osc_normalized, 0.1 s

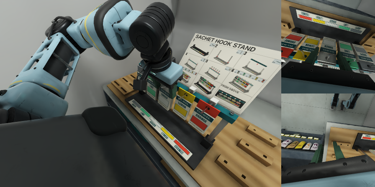R 393 -163 1069, 0 0 -100, -34 94 0, 32. L 424 244 1054, 38 0 -92, 0 100 0, 59. Base. Head 51 41. Camera 174 66 1298, 47 58 -66, 78 -63 0

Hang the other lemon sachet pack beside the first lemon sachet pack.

[0.000, 0.000, 0.000, 0.000, 0.000, 0.000, 0.41, 0.002, 0.007, 0.123, 0.000, 0.000, 0.000, -0.07, 0.000, 0.000, 0.000, 0.000, 0.000]
